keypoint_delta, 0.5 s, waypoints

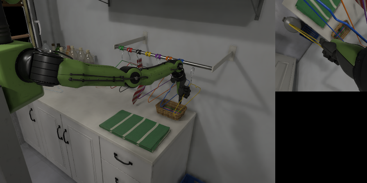R 319 553 998, 80 51 -31, -27 77 57, 0, tips 54 100 78, 23 46 56, 5 45 53, -12 42 47. Base. Camera 1733, 1 46 89, 100 -2 0

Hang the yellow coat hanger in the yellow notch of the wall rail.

R493521479493490475498491476t501500500i500502500m500502500r499502500 B500500500
